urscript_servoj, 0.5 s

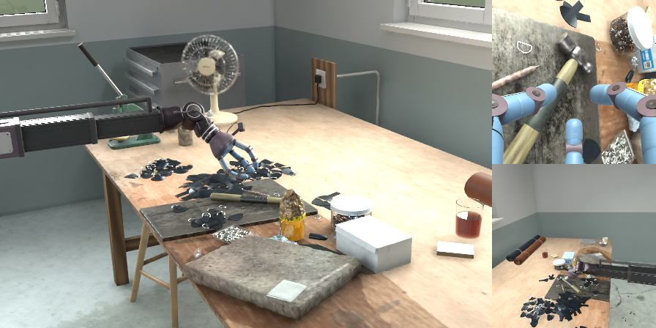R joints 4 185 177 -40 -56 122, 978 -196 865, 52 -57 -64, -50 -81 31, 37, tips 0 -28 146, 23 13 145, -22 13 145. Torso joints 543. Camera 206 -1915 1520, 38 87 -32, 91 -41 -3
servoj([0.0708, 0.185, 0.177, -0.6911, -0.9779, 2.1372])
rq_move(189)
set_thumb([0.000, -0.028, 0.146])
set_index([0.023, 0.013, 0.145])
set_middle([-0.022, 0.013, 0.145])
set_torso([0.543])

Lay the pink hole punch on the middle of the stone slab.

servoj([0.0402, 0.211, 0.204, -0.6556, -1.1611, 2.4786])
rq_move(184)
set_thumb([0.000, -0.028, 0.147])
set_index([0.024, 0.014, 0.147])
set_middle([-0.024, 0.014, 0.147])
